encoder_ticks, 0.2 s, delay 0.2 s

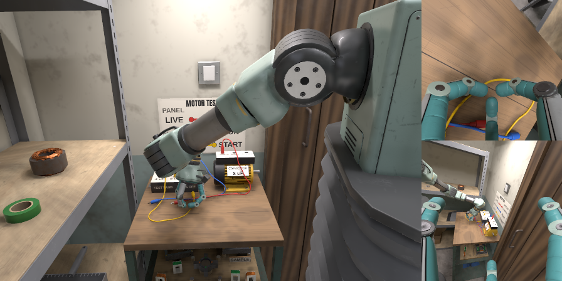R joints 44 36 -1 107 -91 99 -135, 449 -156 519, 3 100 -9, 95 -6 -29, 142, tips 0 -82 147, 71 41 147, -71 41 147. L joints 15 53 -20 77 100 -132 41, 313 535 28, -39 6 -92, -91 13 39, 14, tips 0 15 132, 13 -8 132, -14 -8 133. Torso joints 493. Base. Camera -415 251 558, 91 24 -35, 25 -97 -2
2546,2455,2032,3270,1018,3174,508,142,0,-82,147,71,41,147,-71,41,147,2221,2649,1825,2924,3191,548,2516,14,0,15,132,13,-8,132,-14,-8,133,493,0,0,2048

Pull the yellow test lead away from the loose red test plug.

2546,2455,2032,3270,1018,3174,508,142,0,-82,147,71,41,147,-71,41,147,2208,2616,1824,2911,3100,589,2410,15,0,15,132,13,-8,132,-13,-8,133,493,0,0,2048
